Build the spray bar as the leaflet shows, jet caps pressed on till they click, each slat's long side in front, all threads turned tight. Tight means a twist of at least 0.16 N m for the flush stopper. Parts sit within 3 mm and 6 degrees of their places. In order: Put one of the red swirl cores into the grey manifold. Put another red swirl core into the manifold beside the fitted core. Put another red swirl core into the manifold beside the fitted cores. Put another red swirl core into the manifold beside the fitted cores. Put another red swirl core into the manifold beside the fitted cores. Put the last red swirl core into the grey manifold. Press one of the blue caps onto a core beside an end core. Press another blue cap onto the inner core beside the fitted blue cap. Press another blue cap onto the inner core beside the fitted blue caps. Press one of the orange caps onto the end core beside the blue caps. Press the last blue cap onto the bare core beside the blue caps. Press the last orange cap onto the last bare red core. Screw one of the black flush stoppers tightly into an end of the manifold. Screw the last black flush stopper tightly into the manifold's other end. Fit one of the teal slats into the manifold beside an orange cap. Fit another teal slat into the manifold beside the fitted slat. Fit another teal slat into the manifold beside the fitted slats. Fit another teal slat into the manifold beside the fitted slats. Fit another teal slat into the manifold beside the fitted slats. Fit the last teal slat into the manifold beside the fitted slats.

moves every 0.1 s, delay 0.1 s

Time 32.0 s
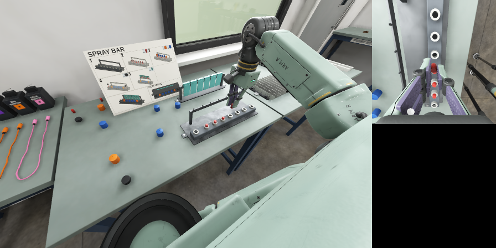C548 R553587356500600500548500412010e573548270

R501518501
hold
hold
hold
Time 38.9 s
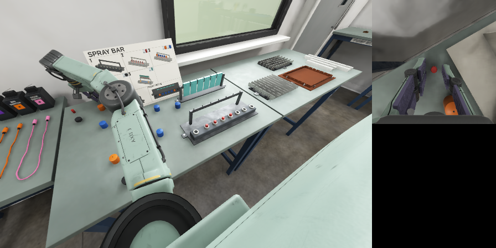C548 R378606397501593538600500498030e454558326

hold
R500500500
hold
hold
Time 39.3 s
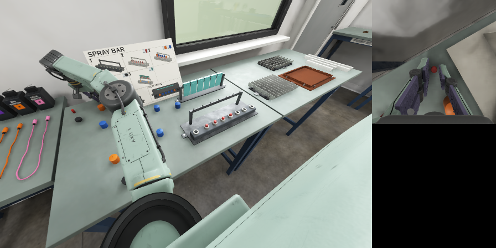C548 R378606397501593538600500498014e454558326

hold
hold
hold
hold
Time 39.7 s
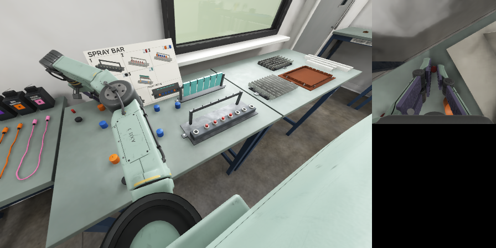C548 R378606397501593538600500498010e454558326

hold
R500486500500501500500
R501471499500502500500
R502456495500504501500
R505451489500506500500
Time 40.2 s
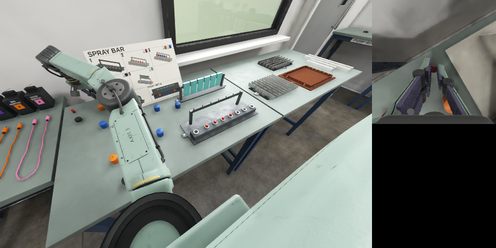C548 R378599397501593538600500496010e452554324

R510452479500507500500
R515460468500508500500
R523476460500508499500
R530490457499508499500
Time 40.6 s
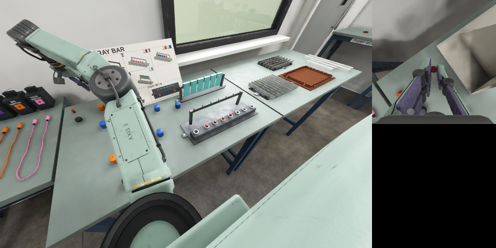C548 R382582389504592538599501488010e457545323

R539499462498508500500
R548500469498509500500
R554500479498509500500
R556500486499508499500
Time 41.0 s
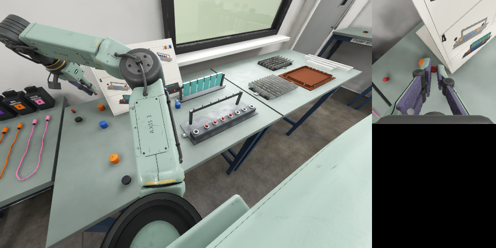C548 R399579372509592537597501475010e483536326

R557501491499508499500e550503503
R557500495499508499500e549511504
R558500498499509500500e549510500
R559500498499509500500e549502493
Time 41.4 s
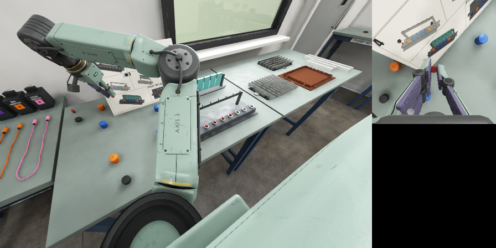C548 R423579368513592536593501464010e504538326

R558500497499508500500e547500489
R558500497499508499500
R558500498499508499500
R557500498499508500500
